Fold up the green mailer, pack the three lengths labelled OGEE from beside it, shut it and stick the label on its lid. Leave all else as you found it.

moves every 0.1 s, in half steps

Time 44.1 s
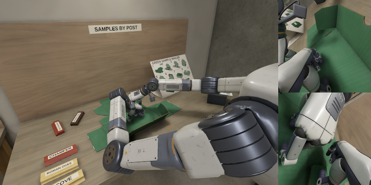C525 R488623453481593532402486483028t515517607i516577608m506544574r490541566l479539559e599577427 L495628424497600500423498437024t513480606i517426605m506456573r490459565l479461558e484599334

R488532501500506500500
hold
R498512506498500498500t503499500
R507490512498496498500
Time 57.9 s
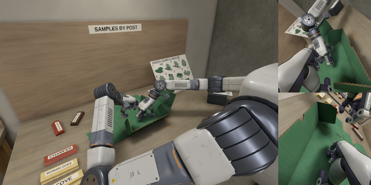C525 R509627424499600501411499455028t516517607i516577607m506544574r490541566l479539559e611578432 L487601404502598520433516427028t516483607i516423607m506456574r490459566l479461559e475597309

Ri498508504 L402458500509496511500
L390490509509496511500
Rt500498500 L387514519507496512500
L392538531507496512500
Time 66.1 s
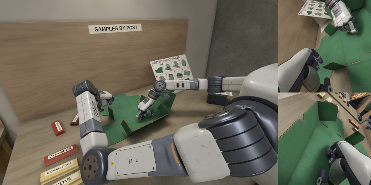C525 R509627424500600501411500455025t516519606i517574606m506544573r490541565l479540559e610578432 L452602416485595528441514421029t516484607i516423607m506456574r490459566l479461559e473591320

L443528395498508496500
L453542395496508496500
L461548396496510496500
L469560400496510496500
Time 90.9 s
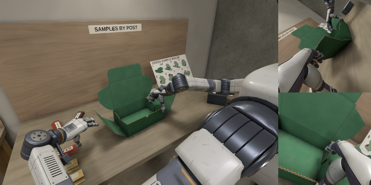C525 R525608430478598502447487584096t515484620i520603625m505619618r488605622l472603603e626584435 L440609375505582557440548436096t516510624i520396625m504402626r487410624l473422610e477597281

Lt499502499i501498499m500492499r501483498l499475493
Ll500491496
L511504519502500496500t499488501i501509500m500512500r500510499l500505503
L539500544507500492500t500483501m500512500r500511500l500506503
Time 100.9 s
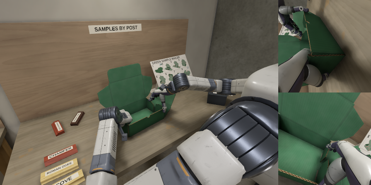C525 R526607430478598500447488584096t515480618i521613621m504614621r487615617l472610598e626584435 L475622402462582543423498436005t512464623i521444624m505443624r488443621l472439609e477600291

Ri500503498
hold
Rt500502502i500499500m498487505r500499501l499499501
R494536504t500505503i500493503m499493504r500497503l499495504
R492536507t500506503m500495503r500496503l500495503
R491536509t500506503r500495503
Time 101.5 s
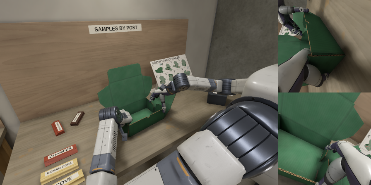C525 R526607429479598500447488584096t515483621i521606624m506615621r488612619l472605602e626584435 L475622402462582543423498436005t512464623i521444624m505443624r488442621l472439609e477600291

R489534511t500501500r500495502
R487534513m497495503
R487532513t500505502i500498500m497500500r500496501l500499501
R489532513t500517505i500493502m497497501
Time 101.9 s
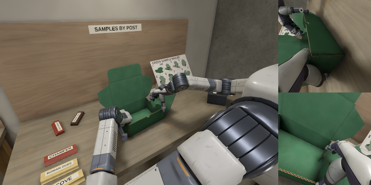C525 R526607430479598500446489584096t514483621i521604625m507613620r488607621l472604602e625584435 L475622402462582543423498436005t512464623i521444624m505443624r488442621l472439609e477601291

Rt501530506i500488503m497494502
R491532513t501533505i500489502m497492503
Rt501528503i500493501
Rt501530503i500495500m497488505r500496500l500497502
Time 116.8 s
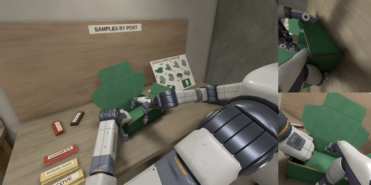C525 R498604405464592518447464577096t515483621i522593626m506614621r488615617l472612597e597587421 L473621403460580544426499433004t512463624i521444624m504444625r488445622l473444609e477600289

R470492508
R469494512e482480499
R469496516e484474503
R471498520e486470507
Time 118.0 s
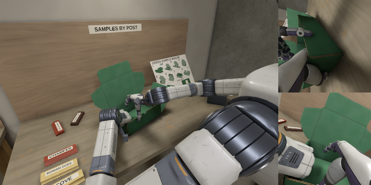C525 R490602410464592518447464577096t513477618i522593626m506614621r488614617l472612597e593578422 L473621403460580544426500433004t512463624i521444624m504444625r488445622l473444609e477601289

R506478506506492496500i499492499m498489504r500489505l500485509e507470518
R509464509509482491500i499491499m499489504r500489504e516460527
R509460513513472489500i500489500m500490502r500490502l501494503e522458531
R509458519515466485500t499503501i500488500m500487501r500487500
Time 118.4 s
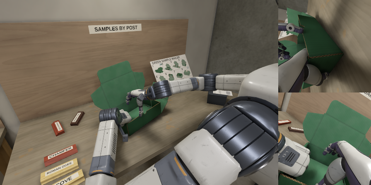C525 R492595411467592520436463567094t516482620i521581625m504600625r488600622l472597606e595571426 L473621403460580544426500433004t512463624i521444624m504444625r488445622l473444609e477601289

R509462521517464483500i500488500m500488500r500488500
R509466521517464483500i500489500m500488500r500488500l500493503
R512474523517464483500i500495500m500488500r500487500l500493503
R514480525515464483500i500496500m500488500r500488500l500491502
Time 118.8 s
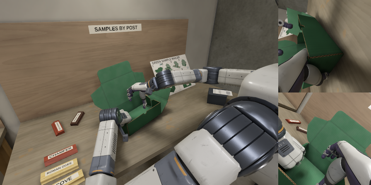C525 R495589415473593523418465545078t515483620i521569625m504583625r488583621l472591609e601563432 L473621403460580544426499433004t512463624i521444624m504444625r488445622l473444609e477601289

R516486529515464483500m500488500r500488500l500489501
R518494531515464485500m500488500r500488500l500488500e542464525
R520498533517464485500t500503501i500498500m500500499r500490500l500485500e542464523
R522500535515464485500t500513504i500494498m500501499
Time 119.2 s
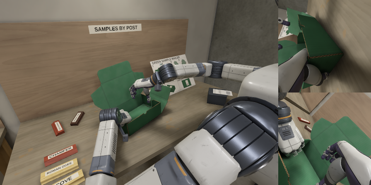C525 R499587421476593527407470520070t515485621i521566625m504574625r488569621l472573609e608557436 L473621403460580544426499433004t512463624i521444624m504444625r488445622l473444609e477601289

R522500535515464483500t500509504i500501500m500495500l500496500
R522500537515464483500t500508503m500496501l500498500
R520500535517464483500t500505501m500496501l500499500
R520500535517464483500t500511500i500501500m500497500
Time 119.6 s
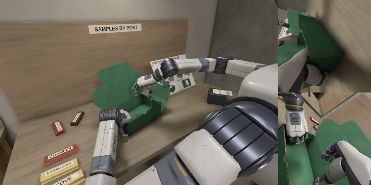C525 R504586427479593532402480495057t515496625i521567625m504570626r488568621l472570609e616551439 L473621403460580544426499433004t512463624i521444624m504444625r488445622l473444609e477601289

R520500533515464483500t500511500
R522500535515464483500t500510500
R522500535515462483500t500511500
R520502535517464485500t500512500
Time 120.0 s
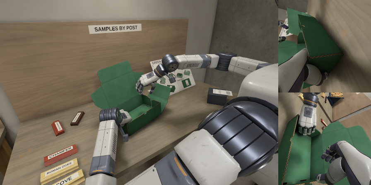C525 R510586433481591537405492470042t515511625i521567625m504567625r488568621l472570609e620547441 L473621403460580544426499433004t512463624i521444624m504444625r488445622l473444609e477601289

R518506537517464485500t500514500
R515516547515464485500t500508500i500499500
R510528559513462487500t501514498i500493499m500496499
R504554564509468491500t500506500i500500501m499500500e502526502
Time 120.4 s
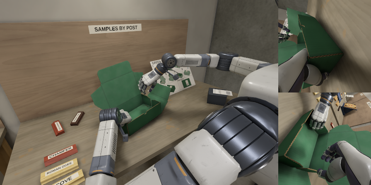C525 R513589442480589541415504448024t516526624i521564625m504565625r488568621l472570609e623548441 L473621403460580544426499433004t512463624i521444624m504444625r488445622l473444609e477601289

R500578560508474493500t500509498i500497499m500499499
R501586540t499499500i500504500m500502500
R499574520i500503500
R500546506
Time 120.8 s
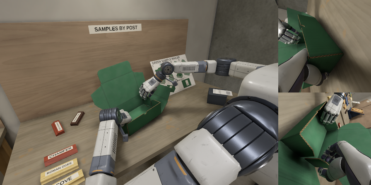C525 R514603449478589541419507441025t515527624i521567625m504567625r488568621l472570609e623555441 L473621403460580544426499433004t512463624i521444624m504444625r488445622l473444609e477600289

hold
hold
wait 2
Rt500504500i500496500m500496500r500495500l500495500
hold
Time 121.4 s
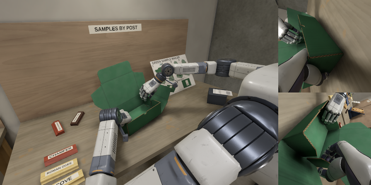C525 R514604449478588541419507441024t515527624i521567625m504566625r488567622l472569609e623556441 L473621403460580544426499433004t512463624i521444624m504444625r488445622l473444609e477600289

Ri500495500m500496500r500495500l500494500
Rt500503500i500495500m500496500r500495500l500494500
Ri500495500m500496500r500495500l500494500
Rt500503500i500495500m500496500r500495500l500494500
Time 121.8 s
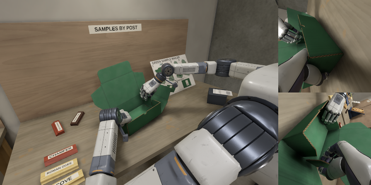C525 R514604449478588541419507441014t515531624i521560625m504561625r488560622l472560610e623556441 L473621403460580544426499433004t512463624i521444624m504444625r488445622l473444609e477600289

Rt500503500i500495500m500496500r500495500l500494500
Rt500503500i500495500m500496500r500500499l501494500
Rt500503500i500495500m500496500r500501499
Rt500504500i500495500m500495500
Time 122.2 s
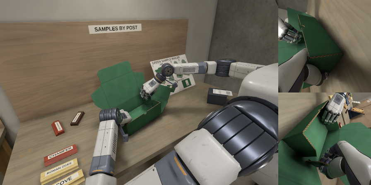C525 R514604449478588541419507441005t515535624i521554626m504556625r488559621l473553610e623556441 L473621403459580544426499433004t512463624i521444624m504444625r488445622l473444609e477600289

Rt500504500m500495500
Rt499500500i500499500m500499500r500501500l500498500
Rt501510496i499494497m500497498r500499500l500497500
Rt502521491i499489494m501494496
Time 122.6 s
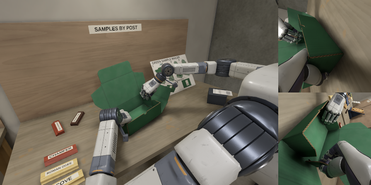C525 R514604449478588541419507441001t515536624i521551625m504555626r487559621l473551610e623556441 L473621403459580544426499433004t512463624i521444624m504444625r488445622l473444609e477600289

Rt504528487i499485493m501492495r500497499
R496504502500500500500t504526488r500497499
Rt504525489m500491496
Rm500492496
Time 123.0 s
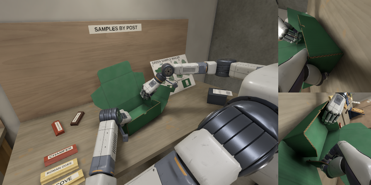C525 R514604449478588541419507441000t513539623i517550625m504554625r487558621l473550610e623556441 L473621403460580544426499433004t512463624i521444624m504444625r488445622l473444609e477600289

R496502506500500500500i503485493
hold
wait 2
R496508504
R500516504496500504500
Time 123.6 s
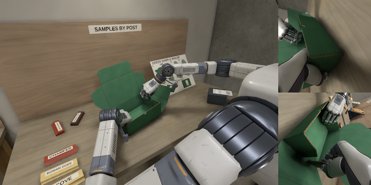C525 R514605449477588541420507441000t513539623i517550625m504554625r487558621l473550610e623557441 L474621403460580544426499433004t512463624i521444624m504444625r488445622l473444609e477600289

R502524502494500506500
R502528504493502508500
R502530502494502506500
R502530500494500506500
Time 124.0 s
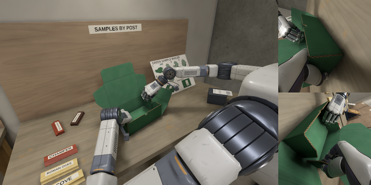C525 R515609449473589538419500441000t513539623i517550625m504554625r487557621l473550610e626561441 L474621403458581542427498432004t511464624i521445624m504444625r488444622l473444609e477601289

R500528500494500506500t506525489i502484493
R500526500494500504500
R498524502
R498526500i497487494
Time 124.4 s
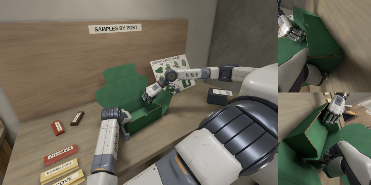C525 R516611448470589535419496441000t514539623i524550625m504553624r487557621l473550610e628564441 L474621403458581541427497431004t511464624i521445624m504444625r488444622l473444609e477601290

R496528502
hold
hold
hold
R494524504t505523490i495489495m500494498 L494532496t507474489i499509496m500506497
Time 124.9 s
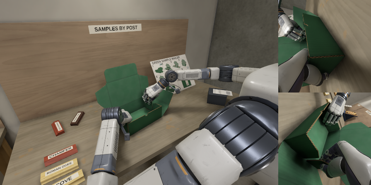C525 R516612448469588535419495441000t514539623i524550625m504553624r487557621l473550610e628565441 L474621403458581541427497431004t511464624i521445624m504444625r488444622l473444609e477601290

R494526504t505521491m500495498 L494536496t507475490i499508497m500505497
R494528506t506520492i497489495 L492542497t506476491i499507497
R493528508t507519492i499487494m501495498l500499499 L492546497t506477491
R493528508t507518493 L492550497t507478491
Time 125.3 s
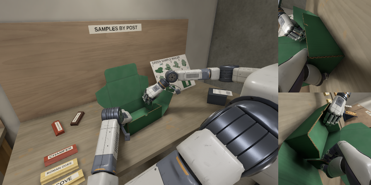C525 R516612447469588535420495441000t513539623i520551625m504554624r487557621l472550609e628565441 L474622403458581541428497431004t510464624i521445624m504444625r488444622l473444609e477601290

Rt504518493i499489495 L492554495i500506497m501504498l500501500
Lt507478492
Lt507479492
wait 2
R493522508t502509497i500494498m500498499l501500500 L490548497497508492500t508473489i499509497m500506498l500502499
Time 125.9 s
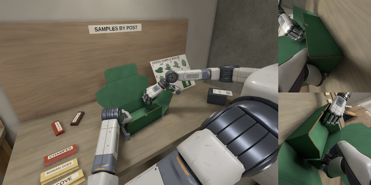C525 R516612447469588536420495441000t513539623i519551625m504554624r487557621l472550609e628565441 L474622403458581541428497431004t510464623i521445623m504444625r488444622l473444609e477601290

R493516508t500499500i500499500m500499500r500499500l500501500 L490544499491506487500t508472488i499510496m500506497
R491512509t500498500i500502500m500502500r500502500l500502500e498494500 L490538501487506481500
R491506509t500497500i500504500m500504500r500504500l500503500e498494500 L490532503484504477500
R493502508498500498500t501490500i499515500m500508500r500511500l500515501e498494500 L492528503480504475500l500501500
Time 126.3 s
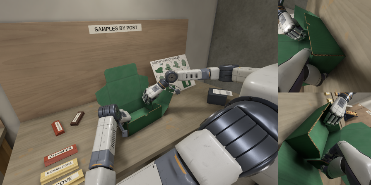C525 R516612448470588536419496441003t512536623i519553625m504556625r487558621l471552609e628564441 L474622402466587535427498432003t509463623i520445624m504444624r488444622l473444609e476599294

R494490504t502476500i500524500m500521500r500517501l502529499e502490502 L494526502478502477500
R500454500494502502500t502468501i501527501m500531501r500531501l503535499e510476505 L494524502483502485500
R508414499488504505500t502465500i502535500m500535501r500532502l501530496e523464509
R526394504486506507500t501478500i501523500m500524500r500520500l500521494
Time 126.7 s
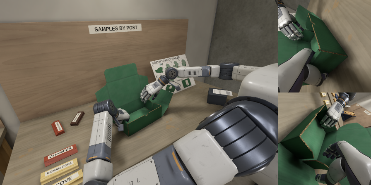C525 R516604448469589533419493442070t514503625i520587627m504588626r487591623l473590608e630561442 L474622403474593527426499433003t510463623i520445624m504444624r488444622l473444609e475598299

R547400511484506507500i501512499m500514499r500512499
R566418526484506507500t500497500i501505499 L498526500
R577436543484506507500
R584462561484506507500e584500499
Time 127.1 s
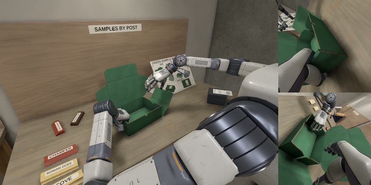C525 R528587451465590526417483446095t515491624i521601625m504602625r487602622l472601604e643556443 L474622403474593528425499433003t510463623i520445624m504444624r488444622l473444609e475598299

R585484573484506507500i500501500e578508495
R586502583484506507500
R584514583486506507500
R577540575485508513500
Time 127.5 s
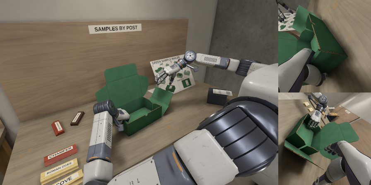C525 R545585465461590519416474452096t515491624i521602625m504602625r487602622l472601604e657559441 L474622403474592528425499433003t510463623i520445623m504444624r488444622l473444609e475598298

R566566560485508521500
R548594537487506521500e550564475
R531608514491504515500e535560476
R514600497493502510500e519552481
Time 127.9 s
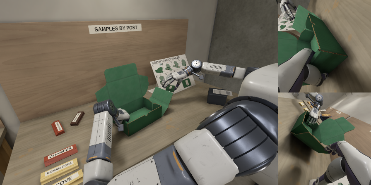C525 R556600472451586513419460458096t515491624i521602625m504602625r487603622l472601604e666571437 L474622403474593528426499433003t510463623i520445623m504444624r488444622l473444609e475598298

R503578492
R500544496498500504500
R498522498
hold
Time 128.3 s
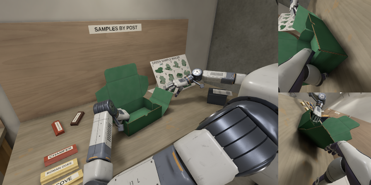C525 R557610470448584512420456459096t515491624i521602625m504602625r487603622l472601604e668577434 L474622403474593528426499433003t510463623i520445623m504444624r488444622l473444609e475598298

hold
hold
R463500478494500506500t500512500i500489500m500488500r500489500l500496502
R433498454491498515500
R427494449487496521500t500510499i500491499m500488500r500489500
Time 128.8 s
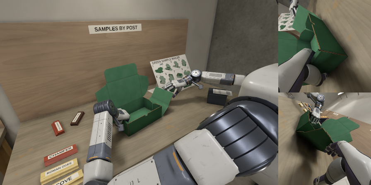C525 R551609466444582510422452460076t515501625i521592626m504593625r487594622l472598605e665579434 L474622403474592528426499433003t509463623i520445623m504444624r488444622l473444609e475598298

R446488465487496523500t500510499i500490499m500489500r500489500l500498501
R460486477487494523500t500504500i500498500m500498500r500493500l500493503e477532491
R458484477485492523500t501515500i500493500m500496500r500494500l500487503e473530492
R444484464484490525500t501525497i500487499m500493499
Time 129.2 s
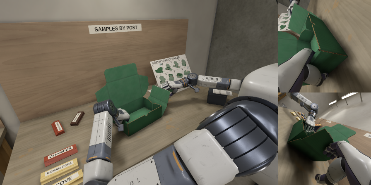C525 R542606460432573501432438461059t515511624i521586625m504585625r487584622l472590609e660585433 L474622403474593528426499433003t510463623i520445623m504444624r488444622l473444609e475598298

R425484451482486525500t502531494i500483498m500490498
R418488443487484519500t499492500i500501500m500499500
R420492447495486508500t499481503m500504501e434514500
R429500450500488502500i500509501e442502504
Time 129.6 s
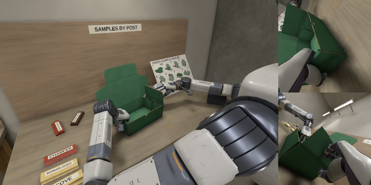C525 R528602449424564489445426461044t515520624i521577625m504580625r487582622l472584609e649592432 L474622403474593528426499433003t510463623i520445623m504444624r488444622l473444609e475598298

R435508458500490498500i500505501
R452516469505494492500i500505501
R463520480513498483500
R475524490520500475500i501503500
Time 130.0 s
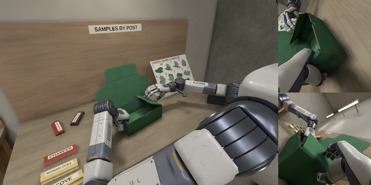C525 R519604443427567487443430456055t515513625i520583626m504582625r487582622l472584609e641590433 L474622403474593528426499433003t510463623i520445623m504444624r488444622l473444609e475598299

R482524493524500468500
R486524493528500464500i501500500e484422533
R486522493530500464500i501498500
R486522495530500464500
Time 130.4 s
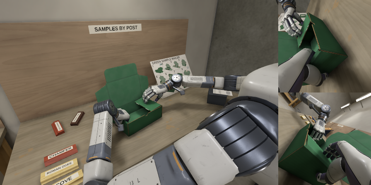C525 R516608441443582500431452446056t515512625i521584626m504582625r487582622l472584609e637578438 L474622403474593528426499433003t510463623i520445623m504444624r488444622l473444609e475598299

R486524495528500464500i501497500
R486524497528502464500
R486524495528502464500i500497500
R488524497528500464500
